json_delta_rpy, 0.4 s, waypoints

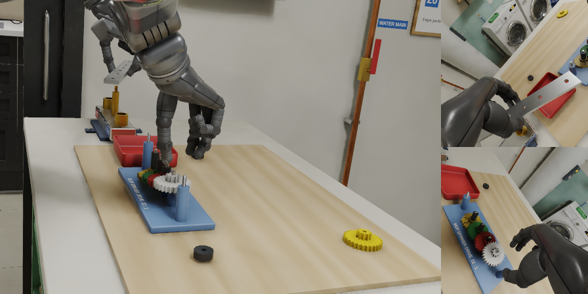R 440 -91 119, 0 0 -100, 87 49 0, 42, tips 15 19 125, 23 76 125, 6 76 125, -10 40 66, -21 39 60. L 424 294 177, 0 -1 -100, -95 31 0, 23, tips 15 -28 124, 24 -65 126, 6 -66 125, -10 -43 56, -22 -42 51. Base. Camera 194 -827 355, 37 89 -28, 93 -36 10

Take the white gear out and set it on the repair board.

{"right": {"position": {"x": -0.4, "y": 26.3, "z": -9.9}, "rotation": {"roll": 0.2, "pitch": -0.1, "yaw": 0.0}, "thumb": {"thumb_x": 0.1, "thumb_y": -0.2, "thumb_z": 0.0}, "index": {"index_x": 0.0, "index_y": 0.1, "index_z": 0.0}, "middle": {"middle_x": 0.0, "middle_y": 0.3, "middle_z": 0.0}, "ring": {"ring_x": -0.3, "ring_y": 0.1, "ring_z": 0.4}, "little": {"little_x": -0.2, "little_y": 0.4, "little_z": -0.4}}, "left": {"position": {"x": -1.3, "y": 29.5, "z": 4.8}, "rotation": {"roll": 0.4, "pitch": 0.0, "yaw": -2.0}, "grip": 0.08, "thumb": {"thumb_x": 2.9, "thumb_y": -21.0, "thumb_z": -7.0}, "index": {"index_x": -2.0, "index_y": 11.9, "index_z": -3.8}, "middle": {"middle_x": 0.3, "middle_y": 9.0, "middle_z": -3.1}, "ring": {"ring_x": -0.2, "ring_y": -0.3, "ring_z": -0.1}, "little": {"little_x": 0.4, "little_y": 0.0, "little_z": -0.1}}, "base": {"forward": -0.1, "left": 0.1, "turn_left": 0.0}}
